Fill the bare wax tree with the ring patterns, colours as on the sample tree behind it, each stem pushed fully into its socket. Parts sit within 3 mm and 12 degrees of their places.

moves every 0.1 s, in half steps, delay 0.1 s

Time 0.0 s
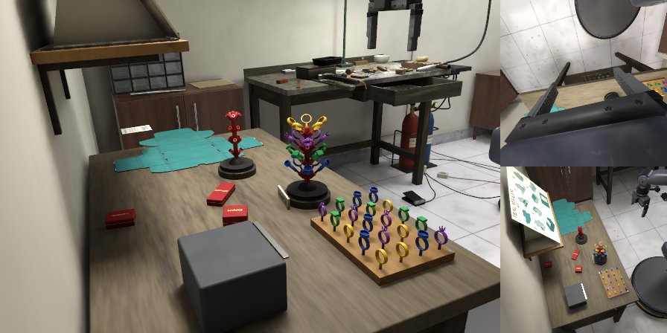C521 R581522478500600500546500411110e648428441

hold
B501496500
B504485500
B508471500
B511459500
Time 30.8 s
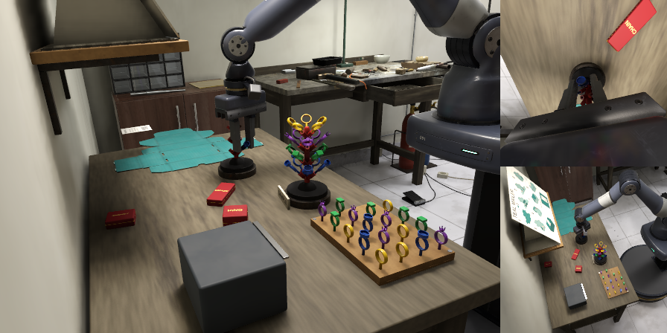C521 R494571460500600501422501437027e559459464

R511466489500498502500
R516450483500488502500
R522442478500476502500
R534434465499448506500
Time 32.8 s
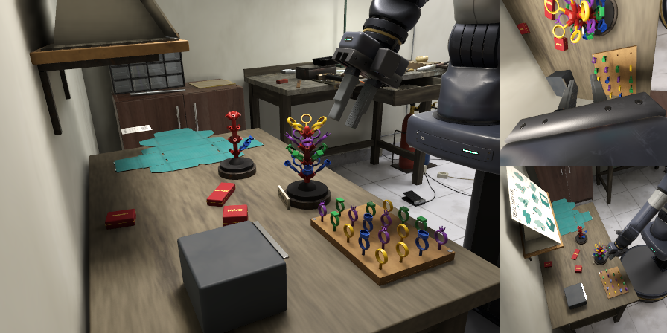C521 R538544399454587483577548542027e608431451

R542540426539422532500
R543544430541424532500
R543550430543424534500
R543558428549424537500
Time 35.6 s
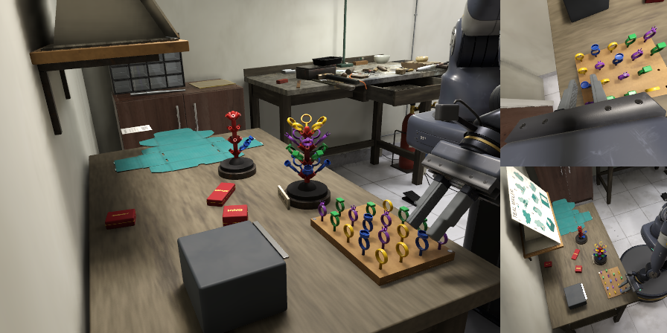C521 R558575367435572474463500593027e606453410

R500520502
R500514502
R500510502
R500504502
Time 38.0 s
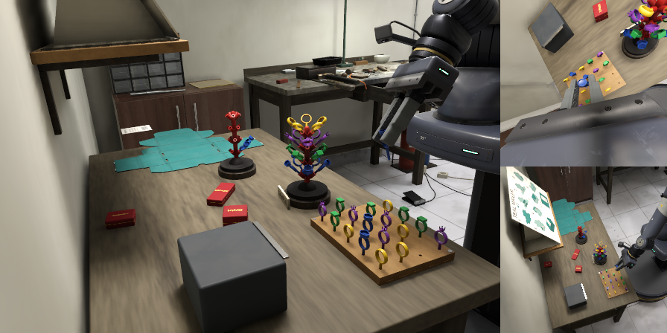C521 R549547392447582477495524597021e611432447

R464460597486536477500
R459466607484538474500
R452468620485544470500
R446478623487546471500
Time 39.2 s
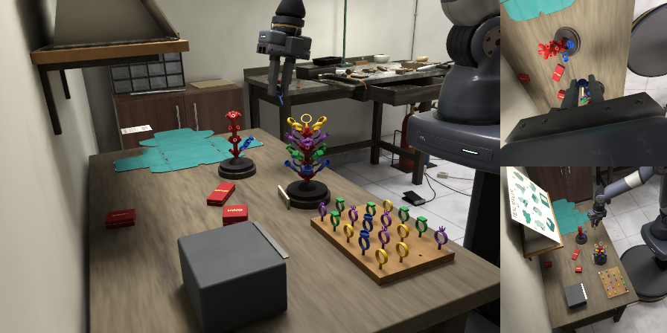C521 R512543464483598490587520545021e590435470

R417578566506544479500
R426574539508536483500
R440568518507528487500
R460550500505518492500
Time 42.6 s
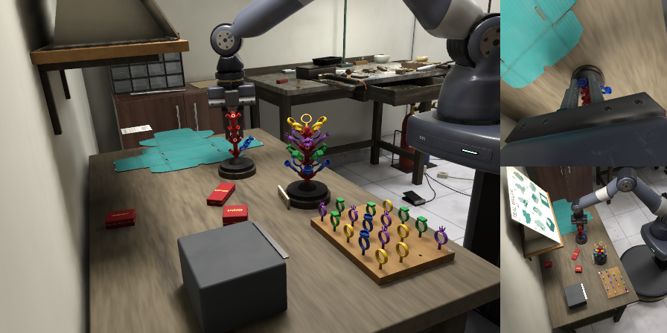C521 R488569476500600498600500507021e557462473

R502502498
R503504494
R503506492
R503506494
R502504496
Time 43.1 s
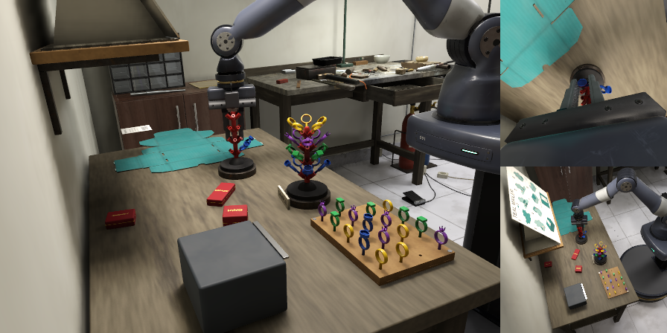C521 R488570475500600498600500507021e557462473

hold
hold
hold
R500500498
R500500496
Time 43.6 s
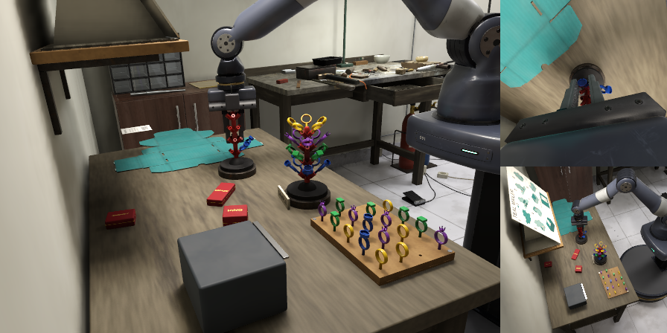C521 R488571474500600498600500507021e556462473

hold
R502500498
hold
hold
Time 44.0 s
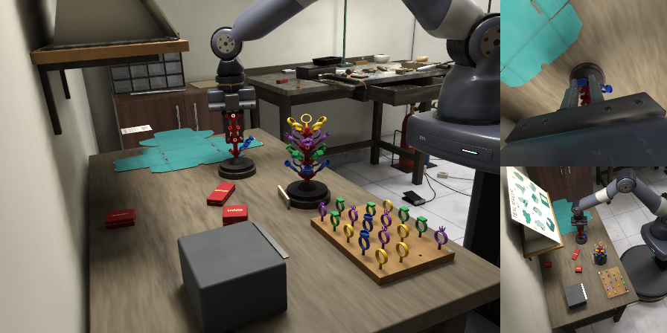C521 R488571474500600498600500507021e556462472

R502500500500500500506
hold
hold
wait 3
R501482506
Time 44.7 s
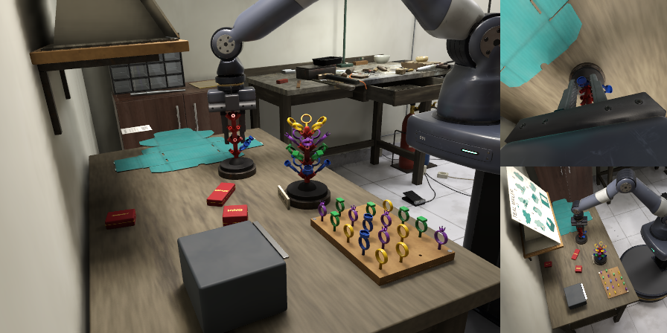C521 R488571474501600498600500507027e556463472

R503464512
R504442517500498504500
R509424513499494508500
R518410498499486512500
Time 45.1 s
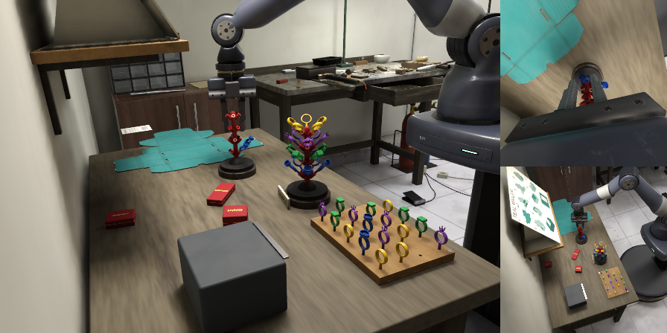C521 R488562476499600498600502508027e559459473

R528406479498476518500
R537412449498464522500
R546422424500456522500
R552438403504452524500
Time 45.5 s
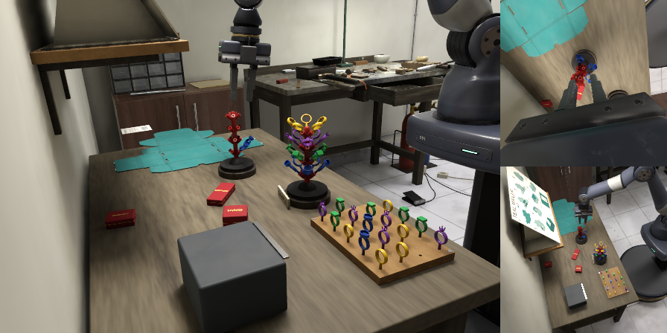C521 R495543469485599495594516529027e575445471

R555454389508448525500
R556470385510446523500
R554480379512446523500
R554492379514446523500
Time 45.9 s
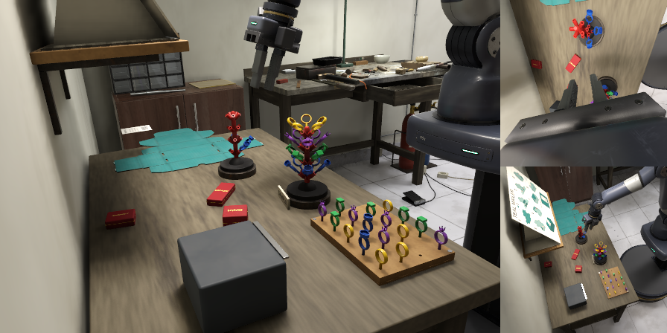C521 R507534444470595492571528564027e593434464

R556504381514448523500
R556514381516448526500
R556522383518450526500
R555534387520450524500
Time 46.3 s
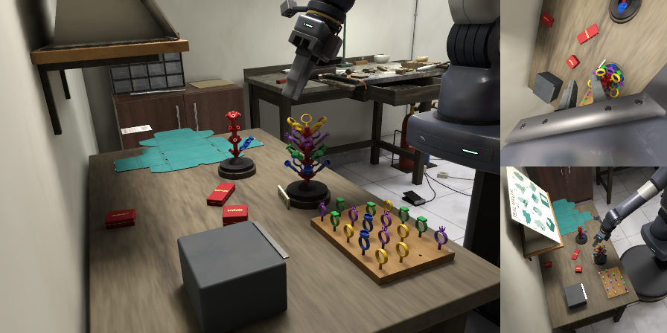C521 R519536418456589489535529589027e603431458

R554544397520452524500
R549552412518456524500
R541552430514464521500
R536552443512470517500
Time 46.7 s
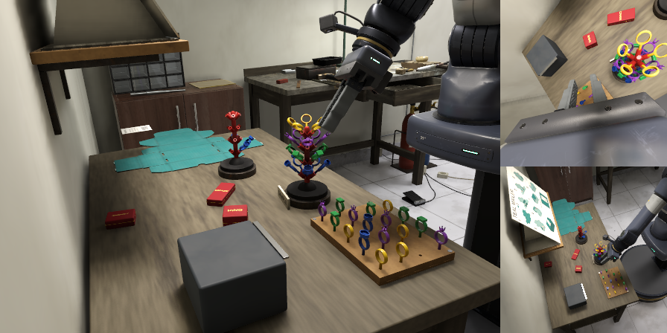C521 R530545397445582484498518598027e604434447

R533554451512472517500
R530556457510474517500
R528558461509476515500
R525562466509478515500
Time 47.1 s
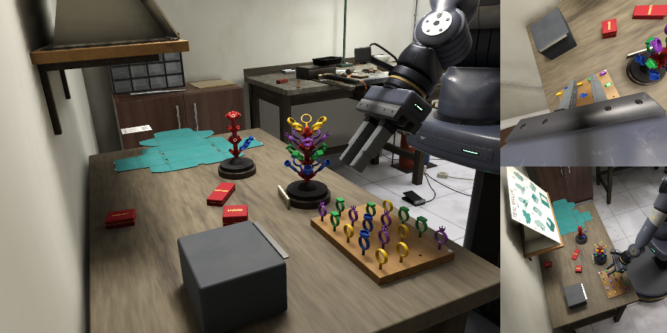C521 R538558386439576479476507597027e600439434

R521562470507480515500
R516554479503486508500
R509540491502492504500
R502522498
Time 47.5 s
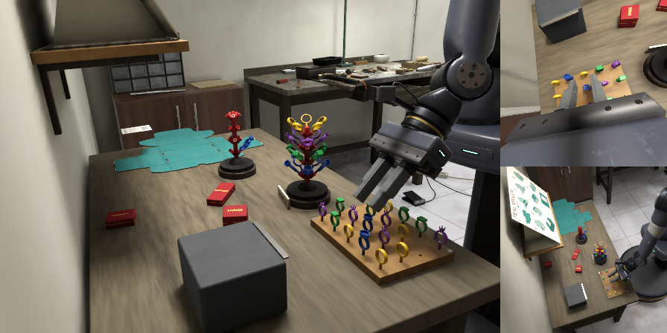C521 R542571381436572475464500593027e596448421

R500510502
hold
hold
R500498502
hold
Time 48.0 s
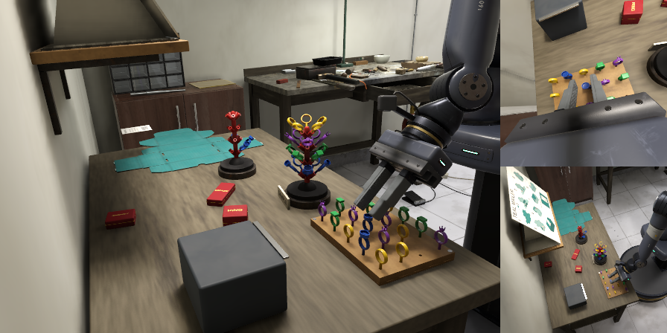C521 R542573381436572474463500593027e595451419

hold
hold
hold
R498500504
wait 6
R502504502
R502512502
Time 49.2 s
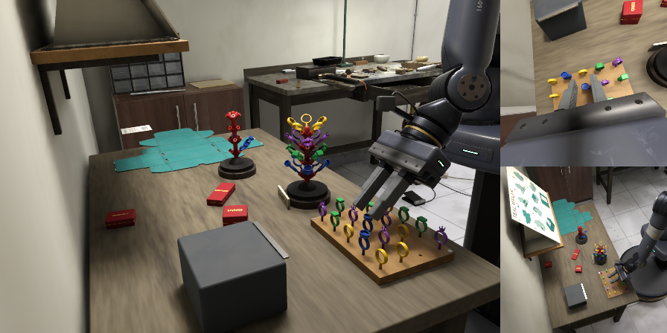C521 R542573381436572474463500593027e595451419

R502518502
R502522500
R502520500
R500516502
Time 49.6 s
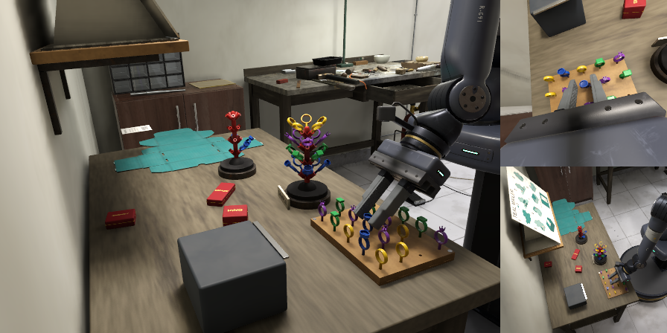C521 R542578381436572474463500593027e593454416

R500510504
hold
hold
hold
R500500502500500500493
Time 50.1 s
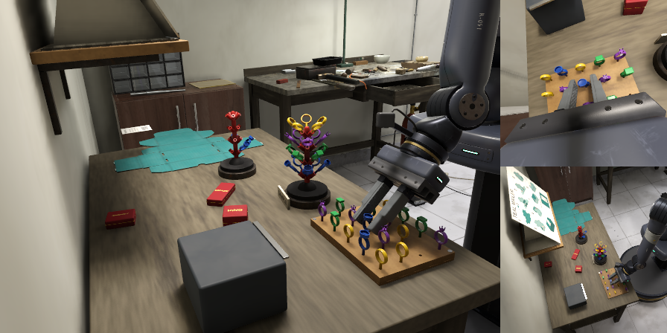C521 R542580381436572474463500593027e592455414

hold
hold
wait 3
R502480502
R502460502
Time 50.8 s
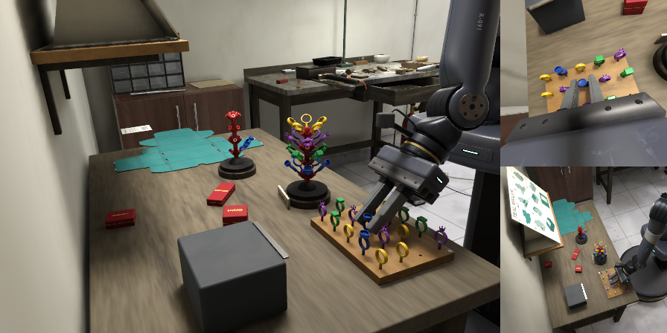C521 R542580381435572474463500593021e592456414

R500442504496504498500
R495430508490512495500
R486424519475534485500
R477426532460556476500
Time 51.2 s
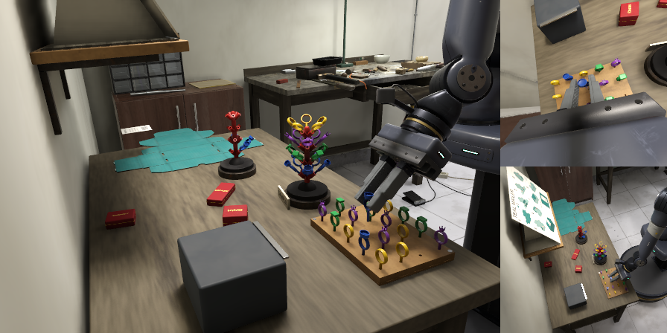C521 R542568381436572475467504594021e597447422

R470432539451570471500
R470440543449576469500
R469450545449578469500
R469456547449580471500
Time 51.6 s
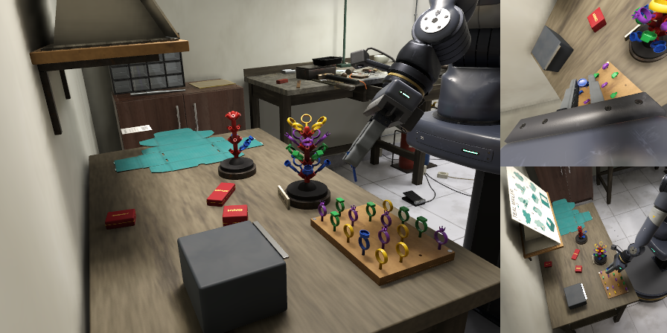C521 R536554389440578480518537591021e601438437

R467460549449584471500
R465464549451584469500
R465468551451586469500
R465474551455586471500
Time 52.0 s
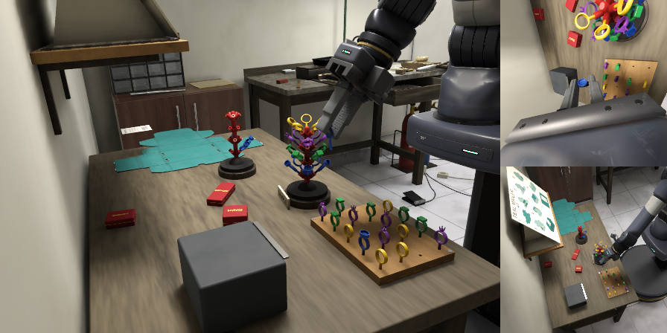C521 R528545399447584484572554544021e602434447

R465478551456586474500
R463482551459590472500
R461486552461590472500
R461490552462590474500
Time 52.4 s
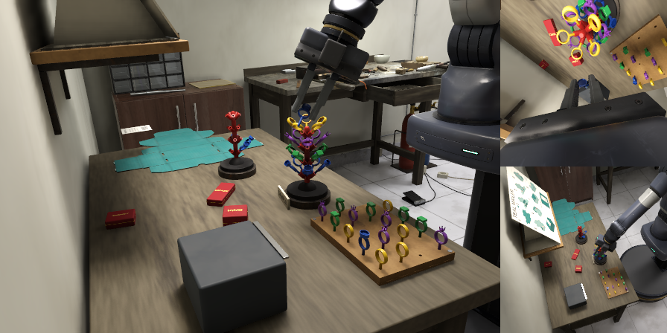C521 R520540409457589487588539472021e601433452

R461496552466592475500
R461500550470592475500
R459504550472594477500
R459508552474596477500
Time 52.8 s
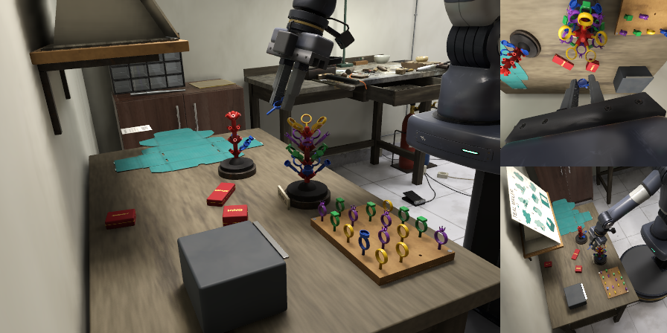C521 R511539420467594490551509415021e594435455

R461512550476596478500
R459516550478598478500
R459522548482598480500
R459526546486600483500
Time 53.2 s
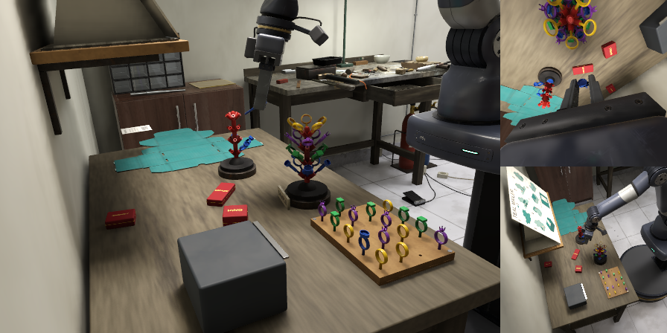C521 R502541431478597493481489402021e584440456

R461530544488598483500
R461534544489600485500
R461538546491602485500
R463542545495600485500
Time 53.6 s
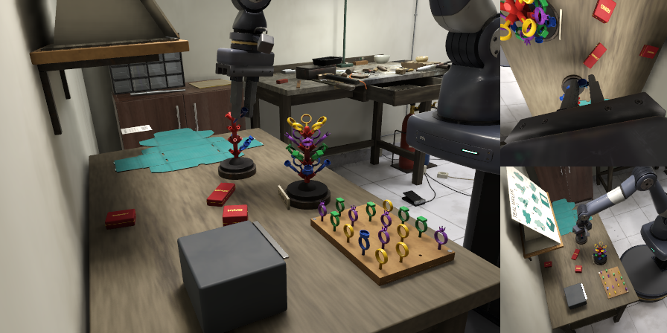C521 R493548441488599497418488444021e572447458

R463548545497600488500
R468550543499598490500
R474548538499586492500
R481544530501570494500
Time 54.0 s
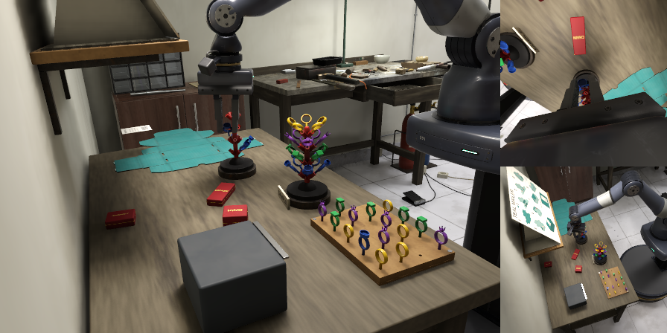C521 R485559450497600500401497515021e560458460

R490534523502548496500
R496524518502530498500
R501514512
R503506506
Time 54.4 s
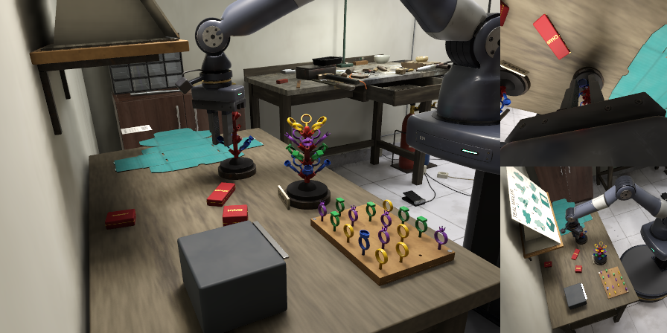C521 R482567456501600502415500552021e554465462

R504502502500500500500
hold
hold
hold
